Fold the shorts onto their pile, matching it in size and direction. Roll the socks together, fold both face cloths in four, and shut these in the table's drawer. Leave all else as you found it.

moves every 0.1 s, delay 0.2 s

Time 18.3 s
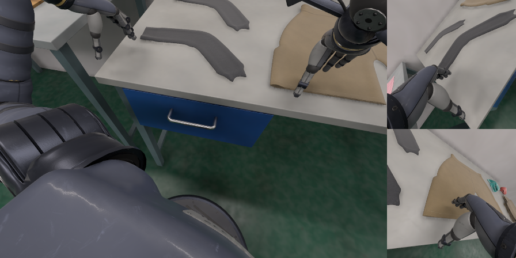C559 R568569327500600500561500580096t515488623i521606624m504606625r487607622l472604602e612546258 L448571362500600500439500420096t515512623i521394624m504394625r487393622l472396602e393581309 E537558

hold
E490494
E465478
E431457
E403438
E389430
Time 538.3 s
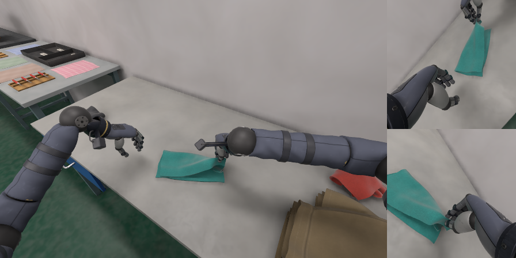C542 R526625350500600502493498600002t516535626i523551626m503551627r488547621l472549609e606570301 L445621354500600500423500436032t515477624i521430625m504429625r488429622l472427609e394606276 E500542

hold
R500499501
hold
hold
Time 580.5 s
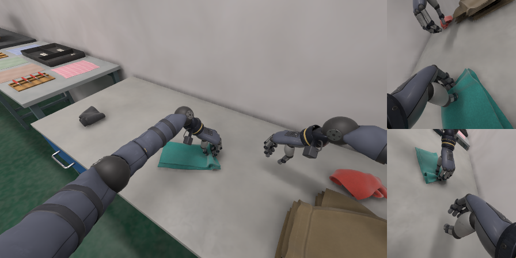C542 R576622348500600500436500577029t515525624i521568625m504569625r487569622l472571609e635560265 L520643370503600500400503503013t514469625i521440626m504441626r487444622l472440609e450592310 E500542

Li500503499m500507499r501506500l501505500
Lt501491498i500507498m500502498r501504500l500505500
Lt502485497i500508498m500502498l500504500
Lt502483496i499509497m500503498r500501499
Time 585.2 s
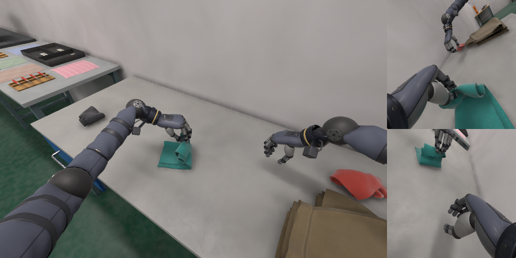C542 R576623348500600500436500577029t515525624i521568625m504569625r487569622l472571609e635560265 L493624371541591498409541506006t514467625i520446627m504446626r487452622l472451609e425597304 E500542

L488510501499500493500
L489511500500500493500
L490512501500500493500
L491513501499500493500
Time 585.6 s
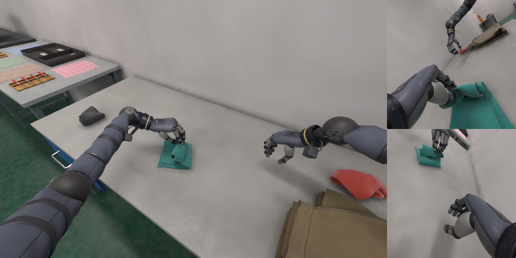C542 R576622348500600500436500577029t515525624i521568625m504569625r487569622l472571609e635560265 L486629372552585496415552505006t514466625i520446627m504446626r487452622l472451609e425599302 E500542

L492513501499500494500
L492513501500500495500
L494510501500500496500
L497507500
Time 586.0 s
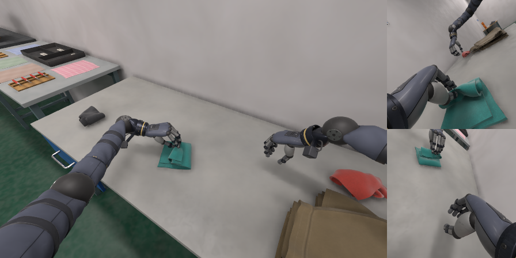C542 R576622348500600500436500577029t515525624i521568625m504569625r487569622l472571609e635560265 L483634372561579496421561505005t514466625i520446627m504446626r487452622l472451609e427600302 E500542

L498504500500500499500
hold
hold
hold
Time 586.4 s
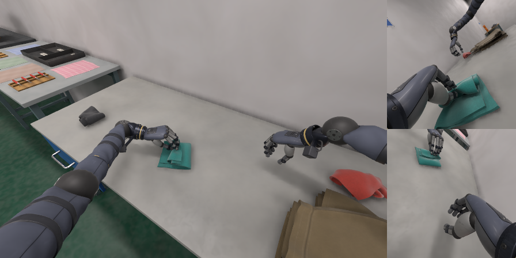C542 R576622348500600500436500577029t515525624i521568625m504569625r487569622l472571609e635560265 L481637372564577496424564505005t514466625i520446627m504446626r487452622l472451609e429598304 E500542

L500499500500500501500t502483495i500510497m500503498r500497501l499496501
L500497500500500502500t501502500i501491501m500487501r499483503l496483503
L500494499500500503500t501525500i501472500m500474500r499464501l497465501
L499492499500500503500t501532499i500466499m500471499r500465499l500465498
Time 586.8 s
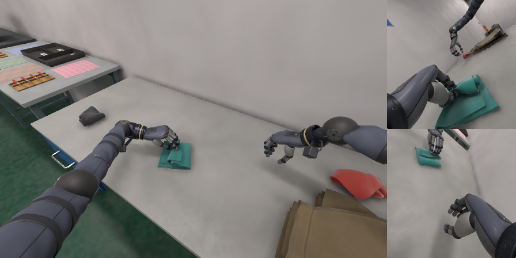C542 R576623348500600500436500577029t515525624i521568625m504569625r487569622l472571609e635560265 L481637372564577496423564505006t514466625i521445627m504444627r486449623l472449610e429598304 E500542

L498492500500500502500t500529499i500471497r502478498
L498492500500500502500t500514498m500486498r502488498l502487496
L498493500500500502500t500504499m500492499r501494498l502493498e492497500
L497495500500500502500e492497500
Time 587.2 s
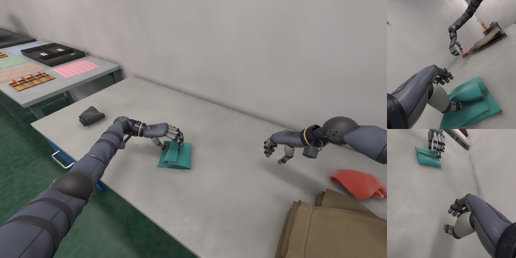C542 R576622348500600500436500577029t515525624i521568625m504569625r487569622l472571609e635560265 L480634372561579496421561505065t515495625i521413627m504415626r486413623l470413610e427599303 E500542

L496496500500500502500
L497497500501500502500
hold
hold
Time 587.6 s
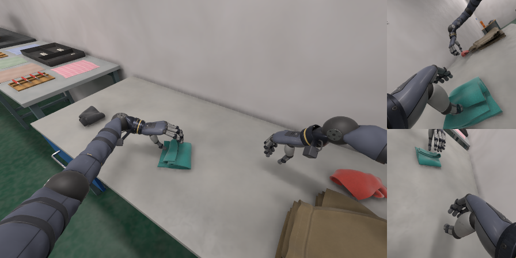C542 R576622348500600500436500577029t515525624i521568625m504569625r487569622l472571609e635560265 L479631372558582496419558506076t515499624i521407626m504408625r487408621l472406607e424598302 E500542

hold
L500499498500500504500t500508500i500493499m500493500r500492500l500494497
L500499495500500508500t500512500i500491500m500488500r500491500l500491496
L499499493501500512500r500492500
L499500492501500515500i500495499r500494500
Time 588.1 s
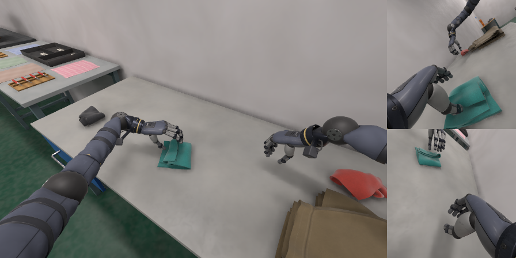C542 R576622348500600500436500577029t515525624i521568625m504569625r487569622l472571609e635560265 L479631372556583496418556506076t515499624i521407626m504407625r487407621l472405607e422598302 E500542

L499500492501500516500
L499501493501500516500
L500501494501500516500i500497499
L500502495501500517500
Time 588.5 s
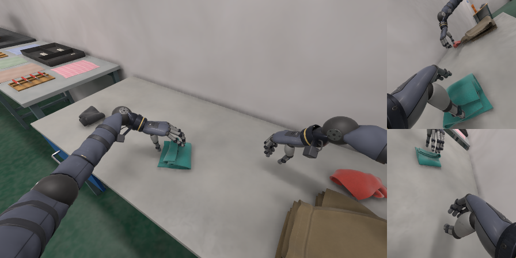C542 R576622348500600500436500577029t515525624i521568625m504569625r487569622l472571609e635560265 L478632369536593497407536506096t515510624i521399626m504396625r487396621l472398604e417598300 E500542

L501503497501500517500
L501504498501500516500
L501506498501501516500
L499507499501501516500
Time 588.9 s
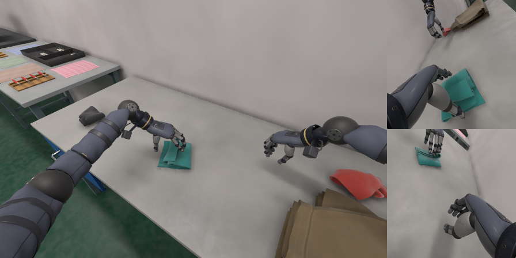C542 R576622348500600500436500577029t515525624i521568625m504569625r487569622l472571609e635560265 L477633367514599499401514507096t515511624i521399626m504396625r487395621l472398604e416595301 E500542

L497506499501500511500
L495504499501500506500
L496503499500500503500
L498501500
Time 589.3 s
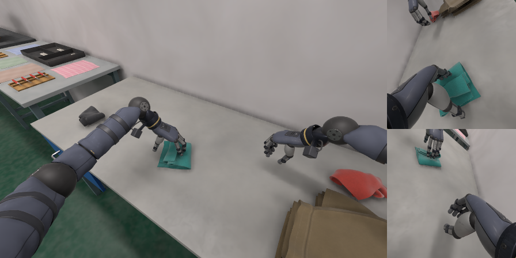C542 R576622348500600500436500577029t515525624i521568625m504569625r487569622l472571609e635560265 L475636366489599501401489507096t515511624i521398626m504396625r487395621l472398604e418592304 E500542

hold
hold
L497500500
L494500500
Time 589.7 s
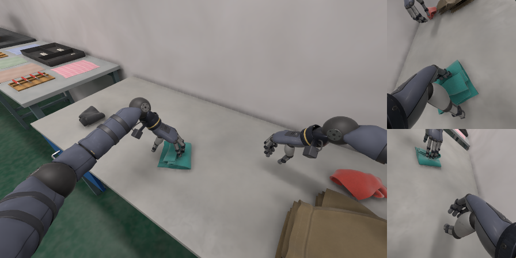C542 R576622348500600500436500577029t515525624i521568625m504569625r487569622l472571609e635560265 L474637366486599501401486507096t515511624i521398626m504396625r487395621l472398604e418592304 E500542

L491500500
L489500500
L488500500
L487500501
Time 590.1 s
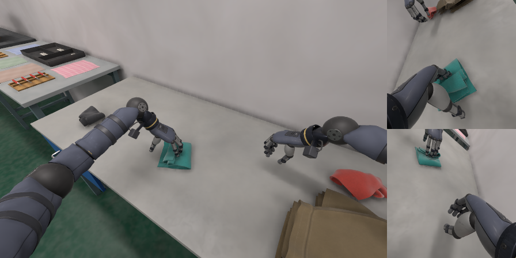C542 R576622348500600500436500577029t515525624i521568625m504569625r487569622l472571609e635560265 L471637366486599501401486507096t515511624i521398626m504396625r487395621l472398604e416592303 E500542

L487500501
L488500501
L488500501501500500500
L488500500
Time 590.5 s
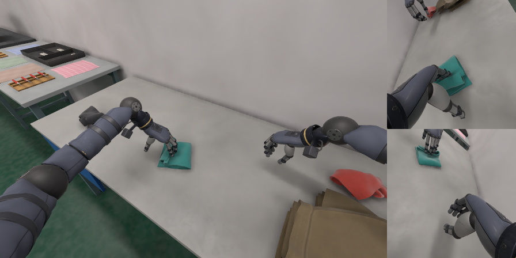C542 R576622348500600500436500577029t515525624i521568625m504569625r487569622l472571609e635560265 L466637366486599501401486507096t515511624i521398626m504396625r487395621l472398604e414591302 E500542

L490500500
L494500501
L497500501e497496501
hold
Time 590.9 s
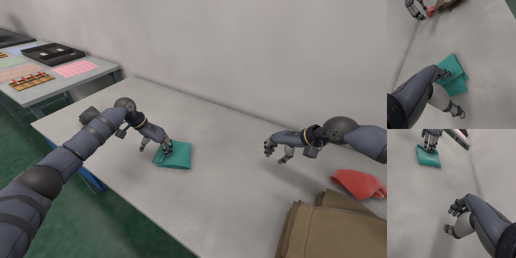C542 R576622348500600500436500577029t515525624i521568625m504569625r487569622l472571609e635560265 L461637367486599501401486507096t515511624i521398626m504396625r487395621l472398604e411591301 E500542

Li500497499
hold
L499500499i500498499
L496500500
L491500501
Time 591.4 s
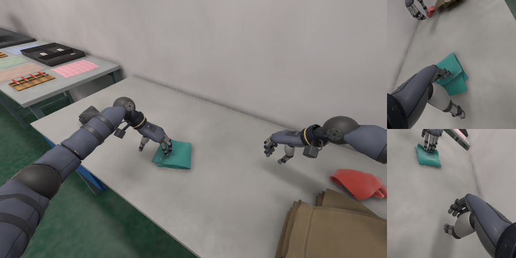C542 R576622348500600500436500577029t515525624i521568625m504569625r487569622l472571609e635560265 L461636367486599501401486507096t515511624i521397625m504396625r487395621l472398604e410590301 E500542

L485500501i500497499
L482499500499499500500
L480498499499498498500
L480496499500497497500
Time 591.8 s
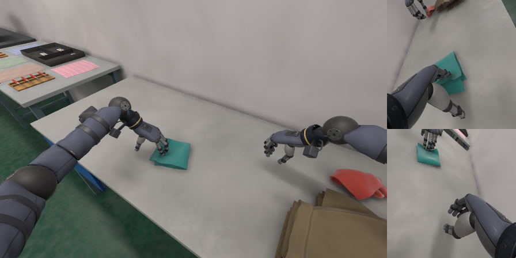C542 R576622348500600500436500577029t515525624i521568625m504569625r487569622l472571609e635560265 L456636367486599501401486507096t515511624i521399626m504395625r487395621l472398604e408590300 E500542

L481493497500496496500
L483490496500495496500
L484489494500493496500
L485489491500491496500
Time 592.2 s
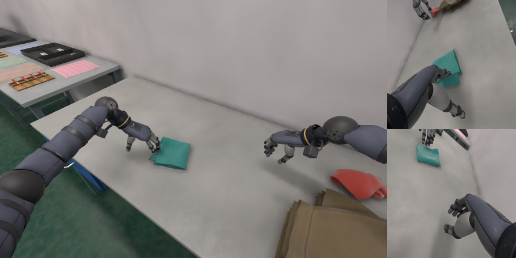C542 R576622348500600500436500577029t515525624i521568625m504569625r487569622l472571609e635560265 L447634366491600500400491501096t515511624i521398626m504395625r487395621l472398604e403590297 E500542

L486490490500490497500
L487489489500490497500
L488489488500490497500
L489490488500490498500
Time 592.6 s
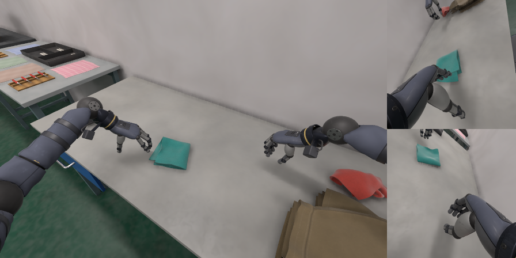C542 R576622348500600500436500577029t515525624i521568625m504569625r487569622l472571609e635560265 L441629362496600499401496488096t515511624i521398626m504395625r487395621l472398604e395590291 E500542

L491492490500493498500
L494495493500495499500
L498498497
hold
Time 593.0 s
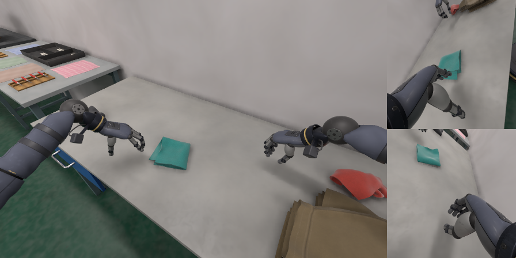C542 R576622348500600500436500577029t515525624i521568625m504569625r487569622l472571609e635560265 L437625358500600500403500475096t515511624i521398626m504395625r487395621l472398604e387590283 E500542

hold
R509497498500503499500t500492500i500508500m500508500r501508499l500508500
R520494496500507499500
R531492494501511500500t500494500 L500499499
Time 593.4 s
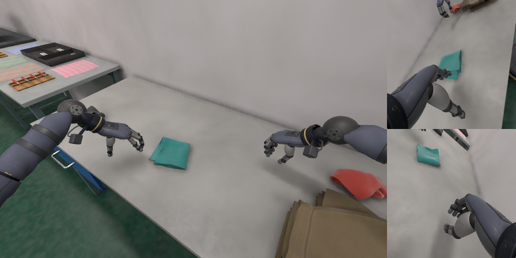C542 R576622348500600500436500577029t515525624i521568625m504569625r487569622l472571609e635560265 L436625357500600500404500474096t515511624i521398626m504395625r487395621l472398604e386589282 E500542

R539492492500514500500r500502500
R543493490500515500500
R543494489500516500500
R541496487500516500500
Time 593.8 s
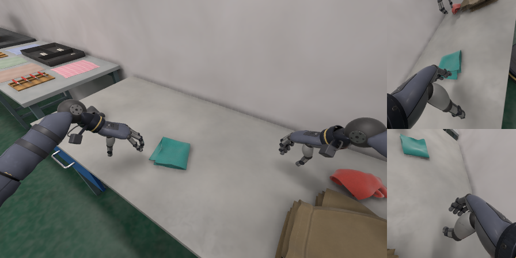C542 R591619345500600500451500587044t515517624i521576625m504576625r488577621l472579609e638558256 L436625357500600500403500474096t515511624i521398626m504395625r487395621l472398604e386589282 E500542

R541498485500516500500
R540499484501517500500
R539501484501517499500
R539503484500516499500
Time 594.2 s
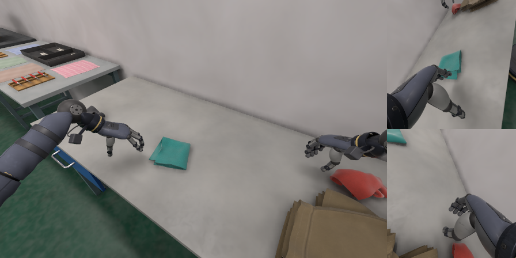C542 R607617340500600500471500596044t515517624i521576625m504576625r488577621l472579609e640557242 L436625357500600500404500474096t515511624i521398626m504395625r487395621l472398604e386589282 E500542

R539504484500516500500
R538506483501517500500
R538508482501517500500e498500479 Le500500499
R537510481501517500500
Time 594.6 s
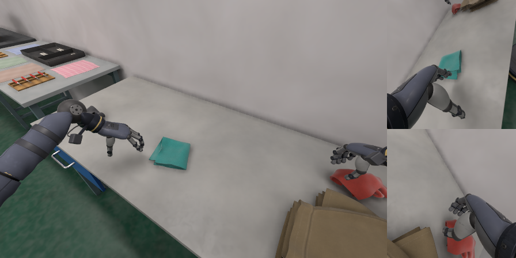C542 R627619332500600501500499600044t515517624i521576625m504576625r488577621l472579609e641555231 L436625357500600500404500474096t515511624i521398626m504395625r487395621l472398604e386589282 E500542

R535510482501516500500
R527510484500512499500
R518507489500508499500
R509503495500504500500
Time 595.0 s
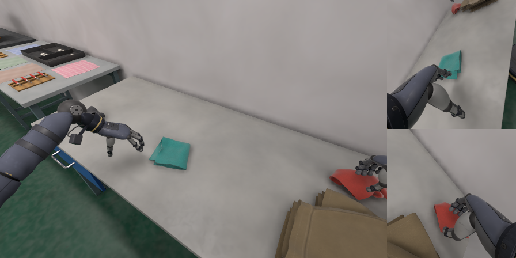C542 R643623324501600503525497597044t515517624i521576625m504577625r488577621l472579609e640555222 L436625357500600500404500474096t515511624i521398626m504395625r487395621l472398604e386590282 E500542

R503501499500502500500
hold
hold
R500502499501502499500
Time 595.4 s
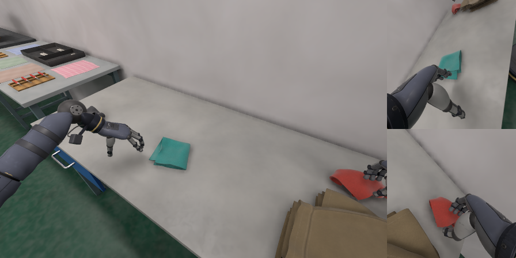C542 R647625322501600503531497595044t515517624i521576625m504577625r488577621l472579609e639554220 L436625357500600500404500474096t515511624i521398626m504395625r487395621l472398604e386590282 E500542

R501504498503505498500
R501507498505508498500
R501509498507510497500
R501509497508511497500
